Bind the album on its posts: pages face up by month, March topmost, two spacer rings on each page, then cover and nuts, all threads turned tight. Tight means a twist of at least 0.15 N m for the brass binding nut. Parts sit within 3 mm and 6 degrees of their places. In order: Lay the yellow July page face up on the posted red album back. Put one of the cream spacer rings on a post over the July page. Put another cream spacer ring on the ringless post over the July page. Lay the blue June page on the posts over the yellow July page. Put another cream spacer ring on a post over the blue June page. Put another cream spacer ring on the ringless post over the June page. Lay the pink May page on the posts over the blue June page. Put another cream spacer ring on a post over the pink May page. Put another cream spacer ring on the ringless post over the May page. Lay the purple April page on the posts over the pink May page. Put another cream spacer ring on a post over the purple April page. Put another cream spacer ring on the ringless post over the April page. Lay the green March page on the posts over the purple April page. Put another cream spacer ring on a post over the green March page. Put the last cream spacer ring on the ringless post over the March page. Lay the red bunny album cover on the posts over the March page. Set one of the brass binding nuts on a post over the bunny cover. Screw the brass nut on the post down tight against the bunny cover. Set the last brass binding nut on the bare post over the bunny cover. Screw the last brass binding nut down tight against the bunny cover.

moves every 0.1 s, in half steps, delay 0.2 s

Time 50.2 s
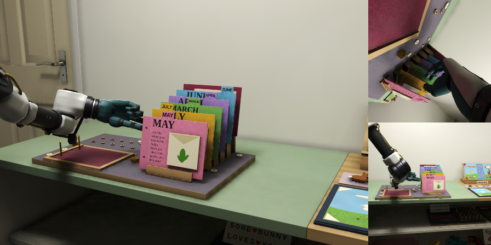C513 R470570532584517449548521585015t515532625i523562626m506561625r490540566l478539560e392531466

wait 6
R503498500
R508500496
R517502491
R524502485
R527502485
R525504487502500501500
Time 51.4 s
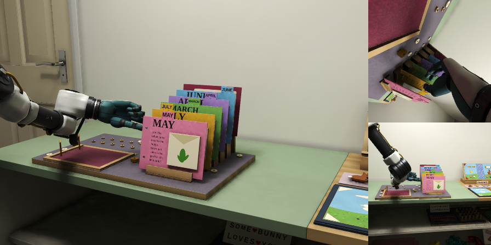C513 R473571530584517449548521585015t515532625i523562626m506561625r490540566l478539560e394529465

R519502489
R512500494
R504498498
hold
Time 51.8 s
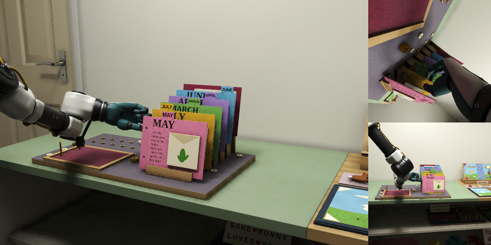C513 R477572528584518449548521585015t515532625i523562626m506561625r490540566l478539560e397527465

hold
hold
Rt500506500i500494500m500495500
hold
Rt500506500i500494500m500495500
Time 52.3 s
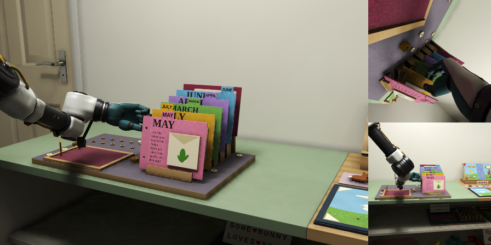C513 R478572527584518449548521585013t515533625i524561626m506561625r490540566l478539560e397527465

Rt500505500i500493500m500495500
Rt500505500m500495500
Ri500496499m500497500
Rt501511496i498494497m500496497r500500499l500500499
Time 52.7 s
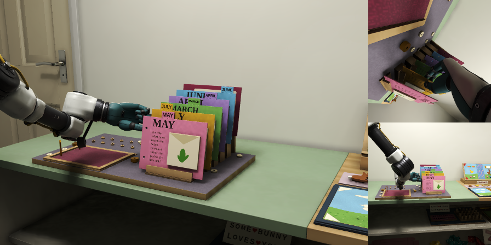C513 R478572527584518449548521585000t515539625i524554627m506554626r490540566l478539560e397527465

Rt502521491i497490495m500492495r500500497l501500497
Rt503529485i497488493m499489493
Rt503528486i497488494m499491495r500500497
Rt503529486i496485493m499488494r500500497l501500497
